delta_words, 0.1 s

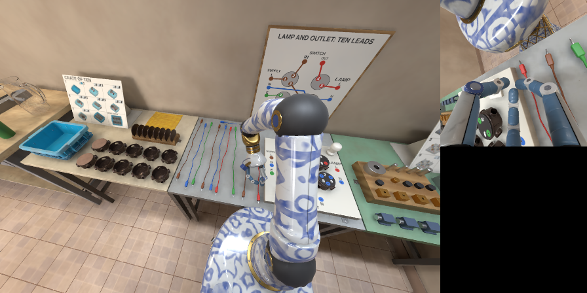R 180 623 288, 24 77 -60, -27 64 71, 10, tips 0 -17 145, 10 6 143, -10 6 143. Base. Head 12 52. Camera 716, 0 78 62, 100 0 0

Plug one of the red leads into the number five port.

R left 9 down 18 away 1 tipaway 0 open 13t500496502i507503503m493504503 B500500500
